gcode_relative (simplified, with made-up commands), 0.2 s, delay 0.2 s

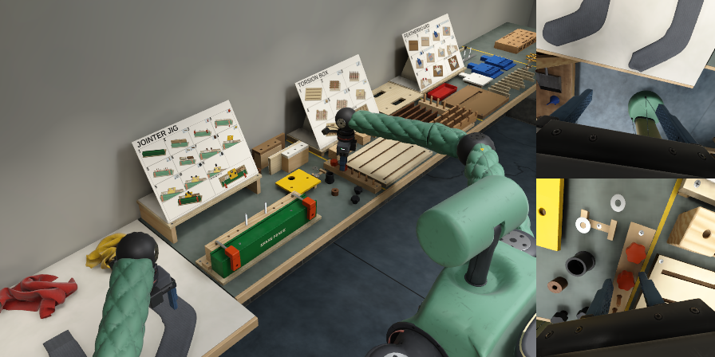R 897 -631 49, 0 0 -100, 50 -87 0, 45. L 599 449 274, 0 0 -100, 0 -100 0, 110. Base. Camera -220 821 1264, 60 -56 -58, -69 -72 -3

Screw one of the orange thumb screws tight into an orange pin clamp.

T1 G91 G1 X0.2 Y-0.5 Z-0.5
